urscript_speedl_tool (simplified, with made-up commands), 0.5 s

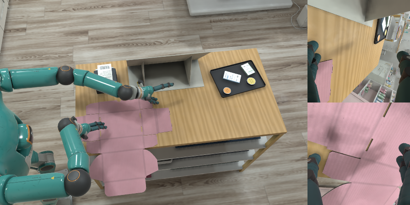R -292 1338 529, 28 94 20, 75 -34 56, 126, tips 0 -75 146, 12 74 147, -12 74 147. L 63 1292 746, 79 53 31, 50 -85 18, 126, tips 0 75 145, 12 -74 147, -12 -74 147. Base. Camera 2203, 1 88 47, 100 -1 0

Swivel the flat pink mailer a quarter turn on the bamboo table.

right: speedl(in_tool([0.001, -0.011, 0.032, 0.00, 0.00, 0.00]), a=5)
right: rq_move(0)
right: set_thumb([0.000, 0.000, 0.000])
right: set_index([0.000, 0.000, 0.000])
right: set_middle([0.000, 0.000, 0.000])
left: speedl(in_tool([0.000, -0.030, 0.018, 0.00, 0.00, 0.00]), a=5)
left: rq_move(0)
left: set_thumb([0.000, 0.000, 0.000])
left: set_index([0.000, 0.000, 0.000])
left: set_middle([0.000, 0.000, 0.000])
set_base([0.000, 0.000, 0.000])
